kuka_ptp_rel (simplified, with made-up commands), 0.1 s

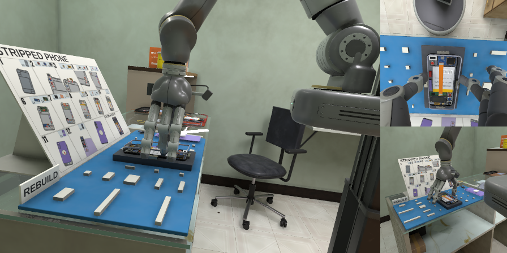R joints -7 30 22 123 -30 35 -69, 455 195 61, 0 0 -100, -26 97 0, 71, tips 0 -48 175, 30 106 171, 0 46 176, -30 106 171. Torso joints 906. Base. Camera 192 749 240, 34 -92 -21, -93 -37 10

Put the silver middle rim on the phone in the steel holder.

PTP_REL {A1 0.12, A2 0.02, A3 0.00, A4 -0.05, A5 0.00, A6 0.03, A7 -0.14}
GRIP(56.3)
